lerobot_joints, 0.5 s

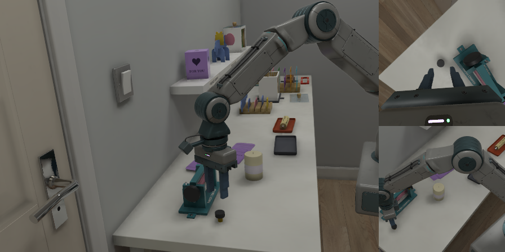R joints -34 42 14 84 -11 54 -16, 491 401 89, 1 1 -100, 92 -39 0, 41. Torso joints 544. Base. Camera 122 1201 543, 46 -84 -30, -89 -45 -8
{"j1.pos": -33.8, "j2.pos": 42.2, "j3.pos": 14.0, "j4.pos": 84.3, "j5.pos": -11.5, "j6.pos": 54.3, "j7.pos": -15.9, "grip.pos": 37, "t1.pos": 543.6, "forward.pos": 0.0, "left.pos": 0.0, "turn_left.pos": 0.0}

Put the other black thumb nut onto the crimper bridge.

{"j1.pos": -34.1, "j2.pos": 44.1, "j3.pos": 14.0, "j4.pos": 84.8, "j5.pos": -12.2, "j6.pos": 52.2, "j7.pos": -16.7, "grip.pos": 37, "t1.pos": 543.6, "forward.pos": 0.0, "left.pos": 0.0, "turn_left.pos": 0.0}
